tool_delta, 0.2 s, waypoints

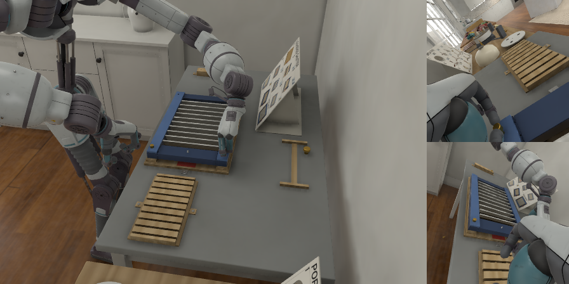R -271 745 934, 0 100 0, 61 0 79, 29, tips 24 24 134, 24 93 136, 9 55 93. L 49 868 1117, -1 100 -9, 17 9 98, 1, tips 24 -42 133, 28 -70 135, 9 -56 78. Base. Camera 1736, 0 59 81, 100 0 0

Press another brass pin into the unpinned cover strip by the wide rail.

R500500500500500500501t500500500i500501500m500500499 L500500503500500500499t502490496i502510495m500500500
